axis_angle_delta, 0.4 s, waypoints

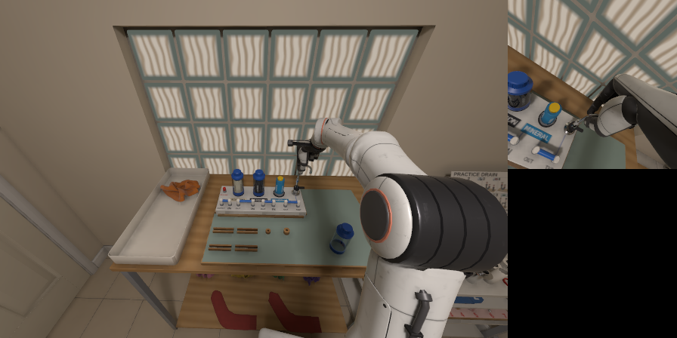R 740 89 207, 3 2 -100, 99 16 4, 0, tips 21 54 176, 23 79 178, 9 64 90, -14 60 80, -31 59 72. Base. Camera 28 173 697, 80 16 -58, 19 -98 0

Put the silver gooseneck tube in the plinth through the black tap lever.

position: 0.0 -0.1 -0.6; rotation: -0.65 -0.71 0.27 1.8; thumb: 0.1 1.1 -0.4; index: 0.2 -1.2 -0.4; middle: 0.0 0.0 0.0; ring: 0.0 0.0 0.0; little: 0.1 0.0 0.1
base: 0.1 0.1 0.0
